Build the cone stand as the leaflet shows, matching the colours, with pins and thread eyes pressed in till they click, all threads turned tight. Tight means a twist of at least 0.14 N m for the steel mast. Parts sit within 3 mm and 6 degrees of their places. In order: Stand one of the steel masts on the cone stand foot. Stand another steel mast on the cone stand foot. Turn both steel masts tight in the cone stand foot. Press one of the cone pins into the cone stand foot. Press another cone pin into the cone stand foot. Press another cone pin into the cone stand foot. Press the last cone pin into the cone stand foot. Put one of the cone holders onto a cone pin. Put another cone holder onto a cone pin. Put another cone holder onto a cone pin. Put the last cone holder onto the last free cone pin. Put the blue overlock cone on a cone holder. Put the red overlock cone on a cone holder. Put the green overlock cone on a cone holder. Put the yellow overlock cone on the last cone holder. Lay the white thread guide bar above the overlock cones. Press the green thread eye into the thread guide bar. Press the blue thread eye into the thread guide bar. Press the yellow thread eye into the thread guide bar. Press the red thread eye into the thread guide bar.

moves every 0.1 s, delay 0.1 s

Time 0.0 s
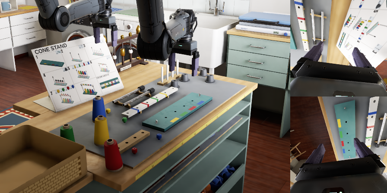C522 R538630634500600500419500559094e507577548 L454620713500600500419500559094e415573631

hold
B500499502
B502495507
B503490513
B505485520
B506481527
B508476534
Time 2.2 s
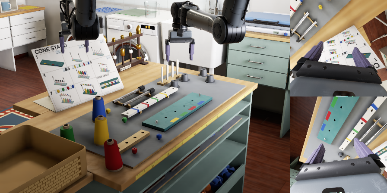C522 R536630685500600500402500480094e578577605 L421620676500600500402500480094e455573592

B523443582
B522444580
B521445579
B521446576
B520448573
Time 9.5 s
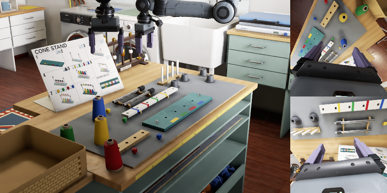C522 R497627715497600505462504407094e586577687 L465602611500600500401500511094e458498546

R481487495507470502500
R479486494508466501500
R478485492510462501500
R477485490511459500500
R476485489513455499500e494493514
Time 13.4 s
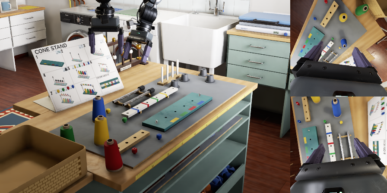C522 R487631682470586459419500559094e567535740 L465602611500600500401500511094e458498546

R500513500e499513500 L500513500e500513500
R501519500e499519500 L500519500e500518500
R500524500e499522498 L500523500e500521501
R500524500e499522498 L500523500e500521501
R500521499e499520499 L500521499e500520500
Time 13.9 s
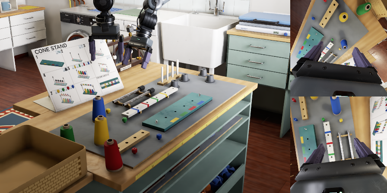C522 R487641682470586459419500559094e567545739 L465611611500600500401500511094e458508547

R500517500e500519500 L500518500e500519499
R499517501e500519500 L500518500e500518500
R500518501e499519500 L501518500e500518500
R501519500e499519500 L500519500e500519500
R500519500e499519500 L500519500e500519500
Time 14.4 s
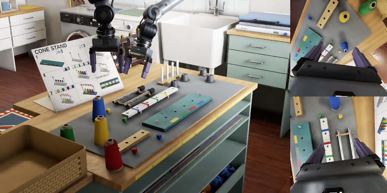C522 R487651682470586459419500559094e567555739 L465622611500600500401500511094e458518547

R500519500e499520500 L500519500e500520500
R500520500e499520500 L500520500e500520500
R500520500e500520500 L500520500e500520500
R500519500e500520500 L500519500e500520500
R500518500e500520500 L500518500e500519499
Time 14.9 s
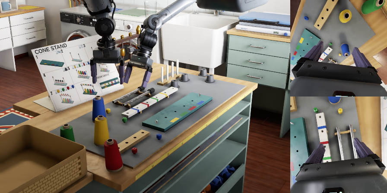C522 R487662682470586459419500559094e567566739 L465633611500600500401500511094e458530547

R500516500e500518501 L500516500e500518499
R500511500e500514502 L500511500e501514498
Re501506502
hold
hold
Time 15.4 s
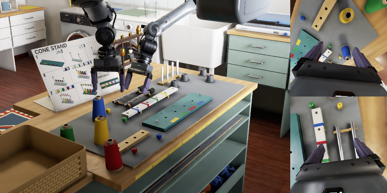C522 R487668682470586459419500559094e567572740 L465639611500600500401500511094e458535546

hold
hold
R500500500500500499460
R500500500500500499460
R500500500500500500460
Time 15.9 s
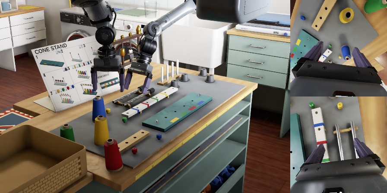C522 R487668682471587459419501559092e567572740 L465639611500600500401500511094e458535546

hold
R500501500500500500460
R500500500500500500466
hold
R500500500
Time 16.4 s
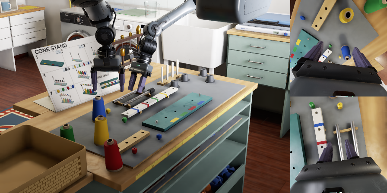C522 R488668682471587459419500559036e567572740 L465639611500600500401500511094e458535546

R499502500
R499508500
R500514500
R501520500501500500500
R500523501
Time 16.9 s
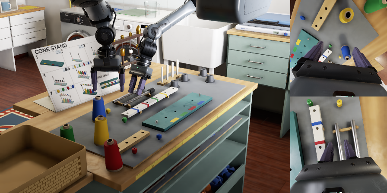C522 R487673682471587460419500559036e566575738 L465639611500600500401500511094e458535546

R499520501
R500515500
R500507500 L500500500
R501502500
R500500501500500500464
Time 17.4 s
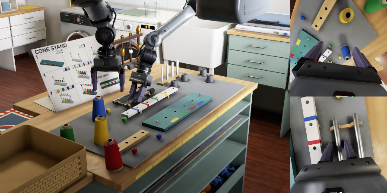C522 R487680682471587460419500559036e565578735 L465639611500600500401500511094e458535546

hold
R500500500
hold
hold
hold
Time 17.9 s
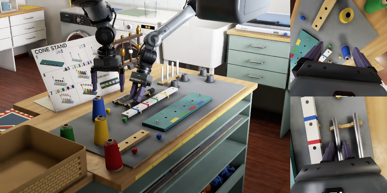C522 R487680683470587460419500559014e565578735 L465639611500600500401500511094e458535546

hold
hold
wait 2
R501487498501502499500
R502474496503506497500
R505469492509518491500
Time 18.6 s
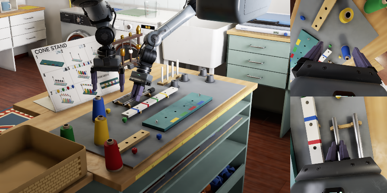C522 R488675682471588463422500563013e566575737 L465639611500600500401500511094e458535546

R509471486513528485500
R510477481514533482500
R512484480513535480500
R514488479510535478500e456494454
R515489478507535476500e453481452
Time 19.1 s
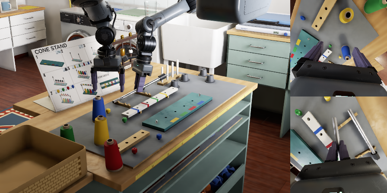C522 R493664673488599494466502594013e550573723 L465639611500600500401500511094e458535546

R515488477505536475500e457474453
R516486476502536475500e466475459
R516486474497536475500e476480467
R515486473494536476500e485484477
R513485470490536478500e493489492
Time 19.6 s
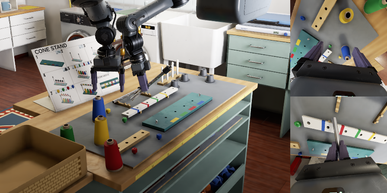C522 R502657660531595489533500594013e534561705 L465639611500600500401500511094e458535546

R512484469487536480500e500495508
R510484469484536481500e510503523
R509485468482535483500e523518534
R509486464479535486500e538537540
R508489460478535489500
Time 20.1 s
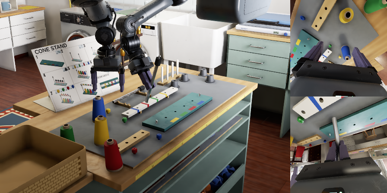C522 R508649643538571441585499553013e543568717 L464639611500600500401500511094e458535546

R507499455482529493500
R506508452486521496500
R505512458491512499500
R504512470496505500500
R501507485499502500500
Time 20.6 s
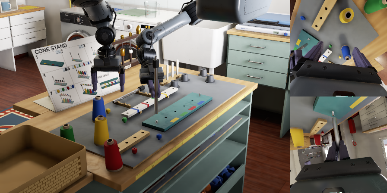C522 R511651620515550415599499517013e558588717 L465639610500600500401500511094e458535546

hold
hold
hold
hold
R500503501
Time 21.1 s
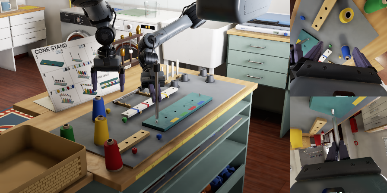C522 R511653617514550414599499516013e559588717 L465639611500600500401500511094e458535546

R500506503500501501500
R500506502
R500505501
R499505500
R500505500
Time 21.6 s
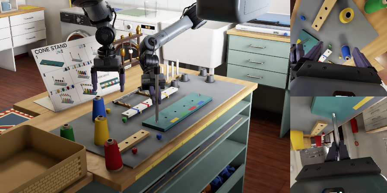C522 R511656618513550414599500515013e559589716 L465639611500600500401500511094e458535546

R500505500
R500505500
R500503500
hold
hold
R501501499500500500531
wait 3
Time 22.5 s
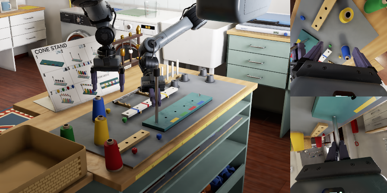C522 R511658618513550414599500515013e559590716 L465639611500600500401500511094e458535546

hold
hold
R499500501
hold
R499497506
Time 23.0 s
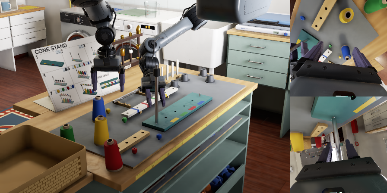C522 R511658618513550414599500515044e559590715 L465639611500600500401500511094e458535546

R497491516501499500500
R494489530504493501492
R491490541509485502500
R489495544514477505500
R488502542518471508500
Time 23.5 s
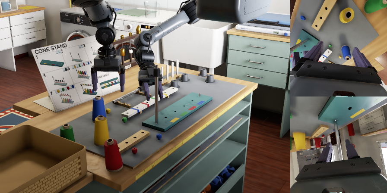C522 R508654635527561425594501535036e549576718 L465639611500600500401500511094e458535546

R487507539520467510500
R486510537519466513500
R484510536517466516500
R484511536515466517500
R482510535513466519500
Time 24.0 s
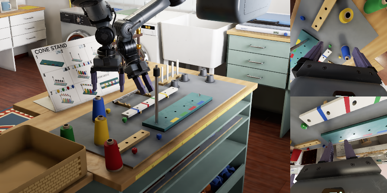C522 R500659656539588473555501583036e531556699 L465639611500600500401500511094e458535546

R481510533510466521500
R480509532507467522500e503491518
R479508531504467522500e507494527
R479508529501467523500
R478508527498467523500e514491538
